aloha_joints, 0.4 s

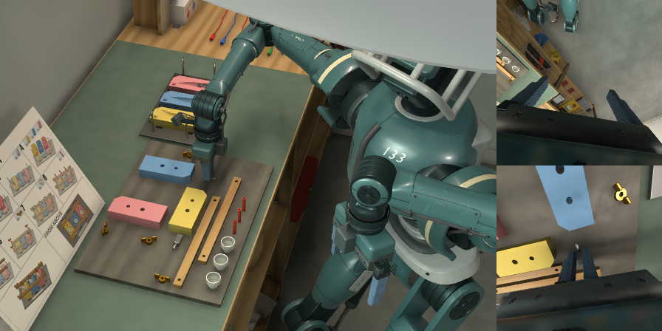R joints 77 85 -91 125 -99 79 81, 333 -360 52, 0 0 -100, -65 -76 0, 13. L joints -10 129 39 117 -45 92 -135, 323 263 345, 0 0 -100, 0 100 0, 110. Torso joints 405. Base. Camera 879 947 1336, -34 -67 -66, -91 42 4
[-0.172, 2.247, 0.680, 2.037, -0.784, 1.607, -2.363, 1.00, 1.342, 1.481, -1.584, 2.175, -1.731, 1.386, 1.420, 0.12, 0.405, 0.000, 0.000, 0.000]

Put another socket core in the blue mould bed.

[-0.171, 2.251, 0.684, 2.028, -0.778, 1.614, -2.366, 1.00, 1.374, 1.706, -1.546, 2.101, -1.638, 1.412, 1.112, 0.00, 0.402, 0.000, 0.000, 0.000]
